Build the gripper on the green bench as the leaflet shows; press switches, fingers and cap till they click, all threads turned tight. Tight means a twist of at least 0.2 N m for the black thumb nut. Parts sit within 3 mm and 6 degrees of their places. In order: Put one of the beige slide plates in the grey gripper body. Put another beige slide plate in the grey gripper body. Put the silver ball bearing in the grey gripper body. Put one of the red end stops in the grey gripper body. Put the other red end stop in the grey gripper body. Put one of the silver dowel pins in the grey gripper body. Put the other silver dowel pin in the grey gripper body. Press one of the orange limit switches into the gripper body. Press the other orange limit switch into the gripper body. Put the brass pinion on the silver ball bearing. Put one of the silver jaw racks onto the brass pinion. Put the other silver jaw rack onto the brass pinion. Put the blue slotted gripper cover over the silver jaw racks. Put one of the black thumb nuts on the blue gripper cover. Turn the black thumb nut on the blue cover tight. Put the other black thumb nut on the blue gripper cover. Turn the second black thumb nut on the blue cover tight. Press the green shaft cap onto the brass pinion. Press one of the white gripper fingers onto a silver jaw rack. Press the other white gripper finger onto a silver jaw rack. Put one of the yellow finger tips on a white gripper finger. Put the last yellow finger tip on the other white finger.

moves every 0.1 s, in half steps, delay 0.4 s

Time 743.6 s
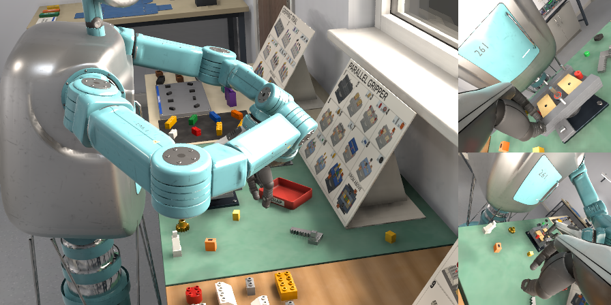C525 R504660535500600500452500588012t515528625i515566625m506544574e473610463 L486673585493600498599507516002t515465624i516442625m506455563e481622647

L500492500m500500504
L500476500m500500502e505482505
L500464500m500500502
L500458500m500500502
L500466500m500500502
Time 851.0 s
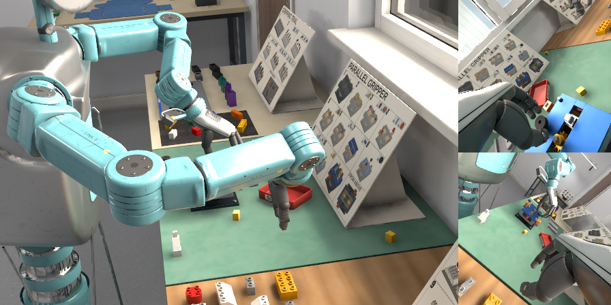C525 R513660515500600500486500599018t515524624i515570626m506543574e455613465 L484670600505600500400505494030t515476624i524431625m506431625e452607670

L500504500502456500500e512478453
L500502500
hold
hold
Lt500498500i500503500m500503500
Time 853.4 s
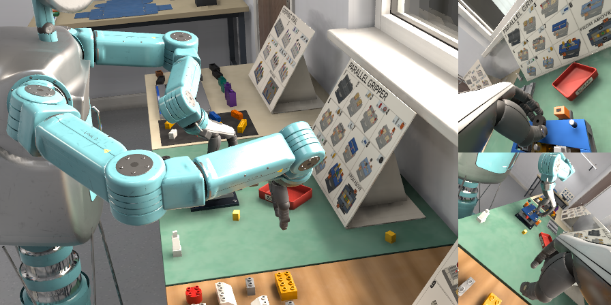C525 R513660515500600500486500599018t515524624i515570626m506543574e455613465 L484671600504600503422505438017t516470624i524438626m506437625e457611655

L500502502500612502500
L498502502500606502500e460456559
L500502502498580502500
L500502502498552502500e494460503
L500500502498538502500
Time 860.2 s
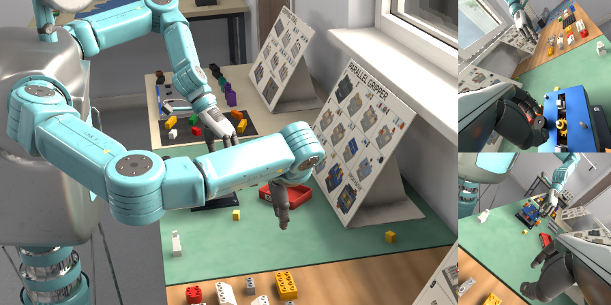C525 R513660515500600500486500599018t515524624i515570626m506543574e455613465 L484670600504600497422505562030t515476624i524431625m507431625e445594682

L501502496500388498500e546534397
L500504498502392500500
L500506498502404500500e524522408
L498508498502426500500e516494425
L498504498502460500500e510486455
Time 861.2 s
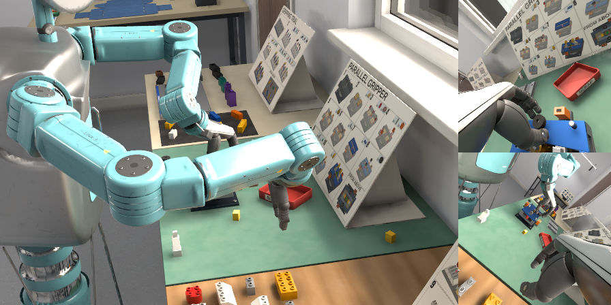C525 R513661515500600500486500599018t515524624i515570626m506543574e455614465 L484671599504600504433505426030t515476624i524431625m507431625e459606648

L500502500i500504500m500506500
Lt500497501i500505500m500506500
Lt500497500i500505500m500500499
Lt500501500i500501500m500502499
Lt500493498i499503499m499506498
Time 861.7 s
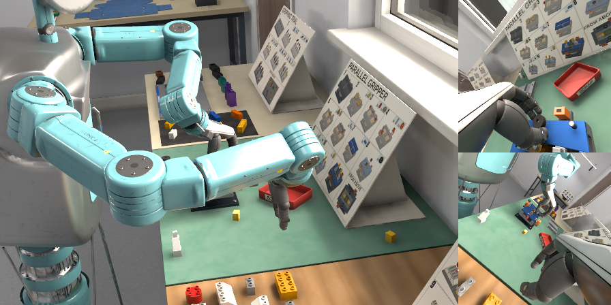C525 R513660515500600500486500599018t515524624i515570626m506543574e455613465 L484671600504600504433505426022t515472624i524434625m507435626e459606648

Lt501487496i499506498m499509497
Lt501486496m499509497
Lt501486496i499507498e495526505
Lt501489497i499505498e493550509
Lt501488497i499506498e491554509
L500500500500506500500t501486496i499507498m500510496
L498500500500534500500t501483495i498508498m500511496e497484526
L498500502500566500500t500486496i499506498m500510496
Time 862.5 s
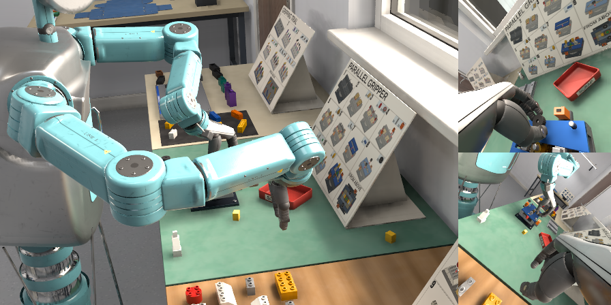C525 R513660515500600500486500599018t515524624i515570626m506543574e455613465 L484671599503600504433505426018t516470624i524437625m506436626e458611649

L498500502500590500500t500490497i499505499m500508497
L500500502500604500500t500488496i499506498m500509497
L500500502500610500500t500485496i499507498
L500500502500612502500t500483494i499508497m499510496e453464599
L500502502500612502500
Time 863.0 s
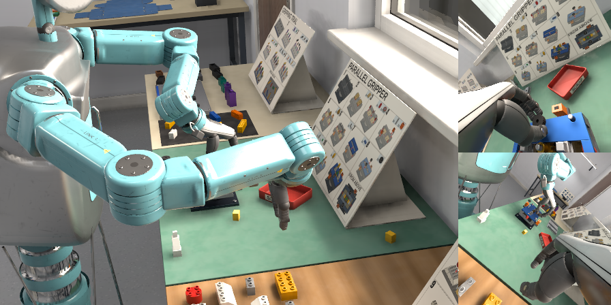C525 R513660515500600500486500599018t515524624i515570626m506543574e455613465 L484671600504600503412505452018t516470624i524437625m506436626e456609660

L500502502498606502500e462452556
L500500502498580502500
L500500502498552502500
L500500500498540502500
L500502500500538500500
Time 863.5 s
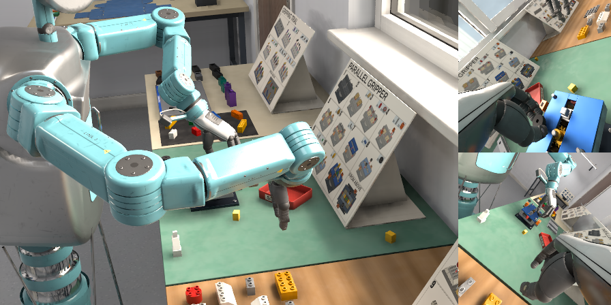C525 R513660515500600500486500599018t515524624i515570626m506543574e455613465 L484671600504600499413504550017t516470624i524437625m506437625e445599682

L498502502500538500500
L500500502500536500500e510452467
L504500501500532500500t499485495i498507498
L502500500500532500500t499486496
L502500500500532500500t498490497i499504499m501507497
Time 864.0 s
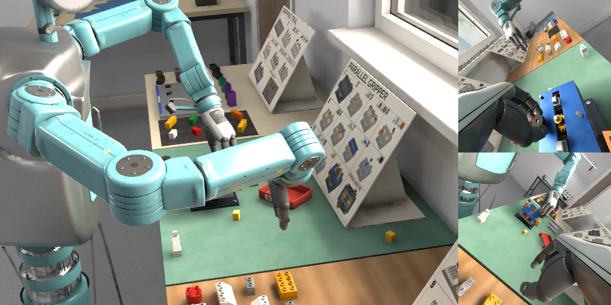C525 R513660515500600500486500599018t515524624i515570626m506543574e455613465 L484671600503600496446505584017t516469623i524437625m506437625e445586679

L502500500500532500500t498488497i499505499e495568524
L502500500500532500500t498487496i499506498e496562516
L502500500500530500500t499484495i499507498m500508497e499556506
L502502500502538500500t499483495m499509497e503554494
L502502500502568500500
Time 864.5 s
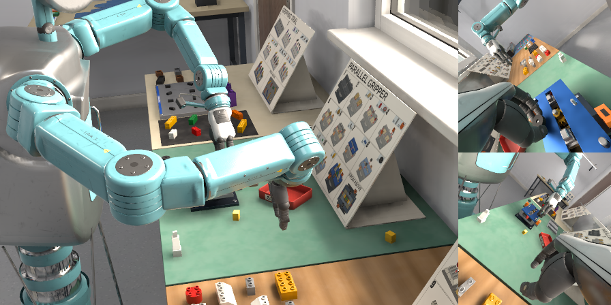C525 R513660515500600500486500599018t515524624i515570626m506543574e455613465 L484671600501600495473505596018t516470623i524437625m506437625e445595681

L502502500500596500500
L504502501500610500500i498508498m500510496
L502502498500612500500e551514392
L502502498500612500500
L503502496502610500500e536494378
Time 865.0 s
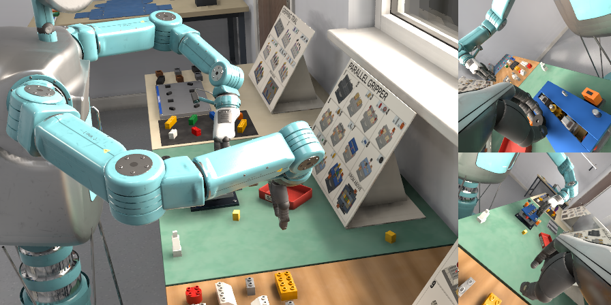C525 R513660515500600500486500599018t515524624i515570626m506543574e455613465 L484671600499600496519504598017t516469624i524437625m506437626e449609676

L503500496502598500500
L503500496502578498500e514488413
L500500498502544498500
L500500498504516499500
hold
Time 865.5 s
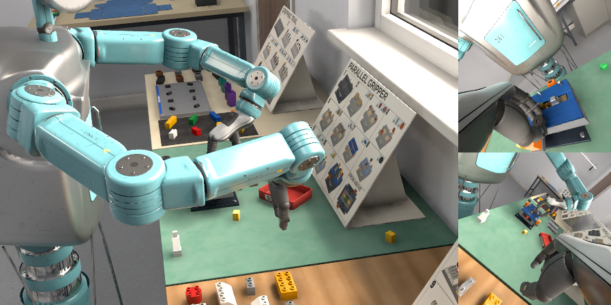C525 R513660515500600500486500599018t515524624i515570626m506543574e455613465 L484671600494600497593506536018t516470624i523437625m506437625e459611647

hold
Lt499488496i499505498m500506497
Lt500497499i500502499m500502499
Lt500501500i500499500m500499500
L500500500500500498500t500501500i500499500m500499500
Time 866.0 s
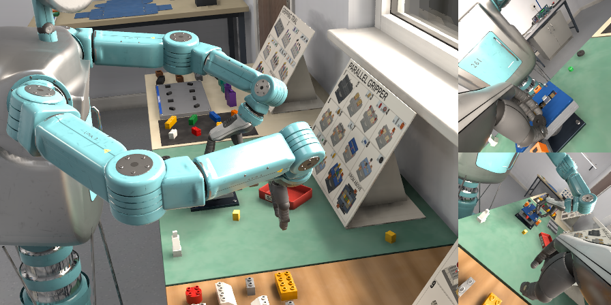C525 R513660515500600500486500599018t515524624i515570626m506543574e455613465 L484671600494600499599506509018t516470624i523437625m506437625e459610641

Lt499502500i500498500m500498500
Lt499502500i500498500m500497500
Lt499504500i500496500m500496500
Lt500502500m500497500
Lm500497500
Lt500501500
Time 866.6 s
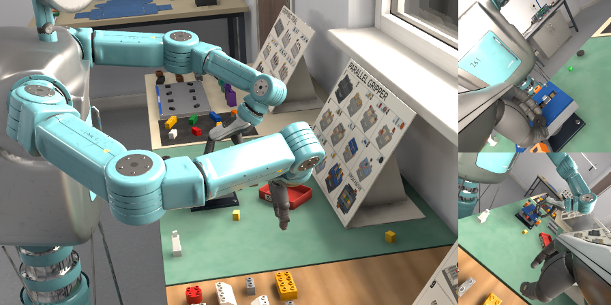C525 R513660515500600500486500599018t515524624i515570626m506543574e455613465 L484671600495600499599505509023t516473624i524435625m506435626e459610641

L500500500500492500500m500499500
L500498500500466500500
L500496502500434500500
L499494504500408500500e483496599
L500494502500394500500
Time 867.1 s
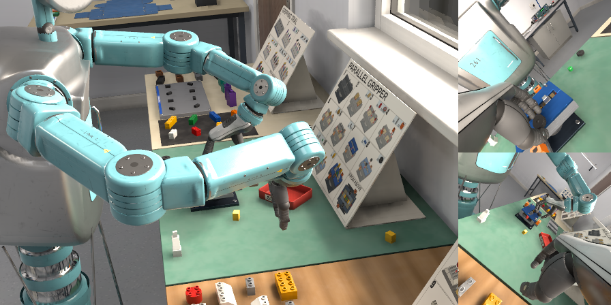C525 R513660515500600500486500599018t515524624i515570626m506543574e455613465 L484671600495600500599505510029t516475624i524431625m506430626e459610642

L500494502498390500500e460490620
L498498502498388500500
L498498502498390500500e451472596
L498498502498396498500
L498498500498422498500e472446543
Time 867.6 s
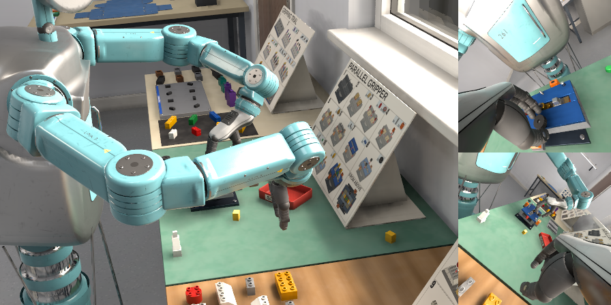C525 R513660515500600500486500599018t515524624i515570626m506543574e455613465 L484670600497600497568504574030t516476624i524431625m506430626e454609666

L498500498496448499500
L500500500498458500500e496450501
L498500500500460500500
L498498500500462500500
L498500500500462500500e502454484
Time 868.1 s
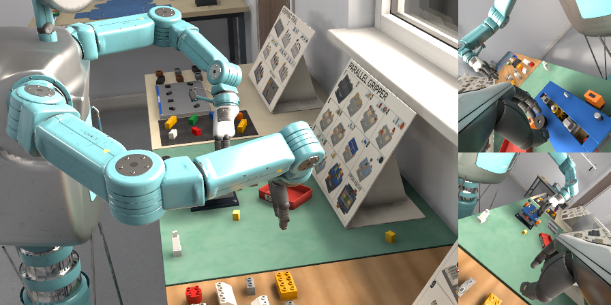C525 R513660515500600500486500599018t515524624i515570626m506543574e455613465 L484670600501600496488504599030t516476624i524431625m506430626e445598682

L496500499500462502500
L496500499500460502500e491536523
L500500498498458500500
L504500501498456498500e491566523
L502500500500456498500
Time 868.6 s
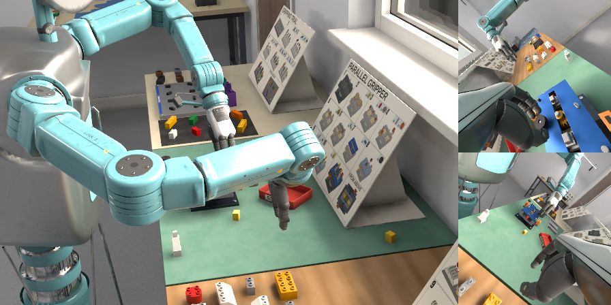C525 R513660515500600500486500599018t515524624i515570626m506543574e455613465 L484670600502600496454504589030t516476624i524431625m506430626e445586679

L500500500502436500500
L500500498500408500500e527544461
L501498496500392498500
L501498496500388498500e550536410
L501502496500388498500e550526394
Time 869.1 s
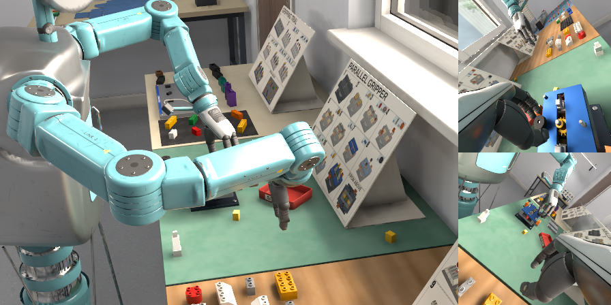C525 R513660515500600500486500599018t515524624i515570626m506543574e455613465 L484670600503600497422504563030t516476624i524431625m506430626e444601683

L501504496502388500500e543524389
L499506496502398500500e534506398
L496510497502414500500e526478411
L500506500504446501500e516472442
L500502500502478500500
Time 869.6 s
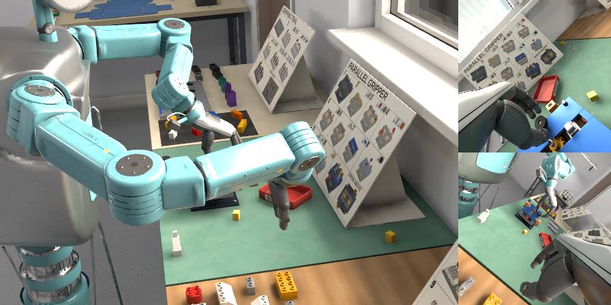C525 R513660515500600500486500599018t515524624i515570626m506543574e455613465 L484670600505600500405505469030t516476624i524431625m506430626e456610661

hold
hold
Lt500499500i500501500m500502499
Lt500496500i500504500m500506499
Lm500505500
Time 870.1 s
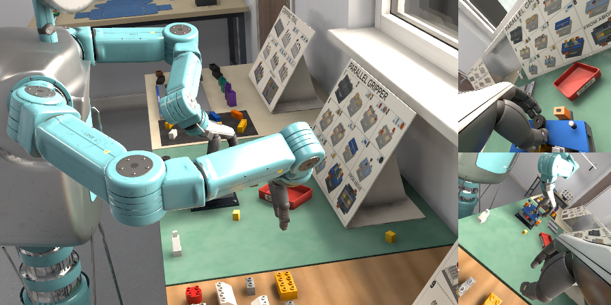C525 R513660515500600500486500599018t515524624i515570626m506543574e455613465 L484671600504600504434505425030t516476624i524431625m506430626e459607648

Li500504500m500504500
Lt499497500i500504500m500499500
Li500499500
Lt500500501i500499500
Lt501496499i500504499m500504499
L500500500t501489497i499508498m500508498
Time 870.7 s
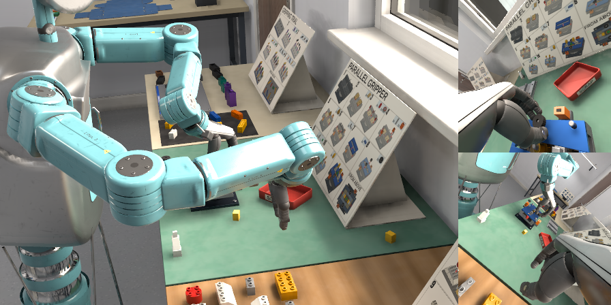C525 R513660515500600500486500599018t515524624i515570626m506543574e455613465 L484671600504600504433505426022t515471624i524435626m506434625e459607648

Lt502482494i499511497m500511497
hold
Lt501483494i498510497e498510502
Lm499510496e495526505
L500500500500502500500e495534507
L500500500500524500500e495516522
L500498500500554500500
L498498502500582500500
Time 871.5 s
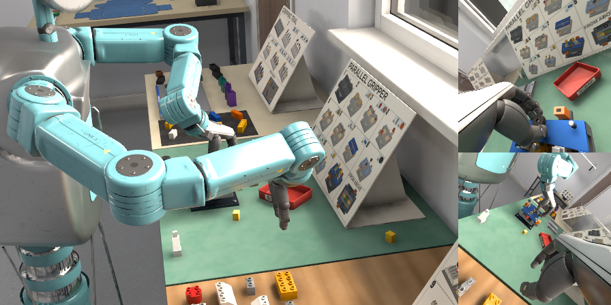C525 R513660515500600500486500599018t515524624i515570626m506543574e455613465 L484671599504600504433505426018t516469624i524436625m507436625e459610649

L500500502500600500500e476460590
L499500504500610500500
L499500504500612502500e454460601
L499500504500612502500
L499500504500610502500e457454565
